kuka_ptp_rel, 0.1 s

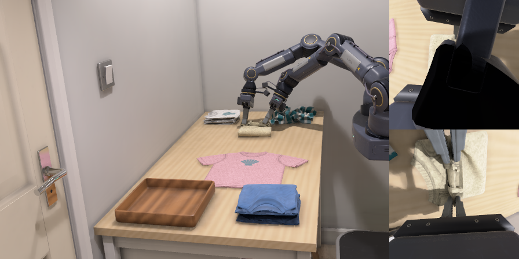R joints 18 65 33 60 -35 57 -167, 650 -151 42, 11 36 -93, -2 93 36, 7. L joints -60 84 -30 56 -22 56 62, 553 -151 46, 49 34 -81, 9 -94 -34, 6. Torso joints 482. Base. Camera 265 1873 634, 29 -92 -28, -96 -27 -8

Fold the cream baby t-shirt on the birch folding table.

R: PTP_REL {A1 -0.31, A2 0.06, A3 0.00, A4 -0.32, A5 0.03, A6 0.21, A7 0.14}
R: GRIP(6.2)
L: PTP_REL {A1 0.03, A2 -0.30, A3 -0.07, A4 0.44, A5 -0.06, A6 -0.24, A7 -0.08}
L: GRIP(5.0)
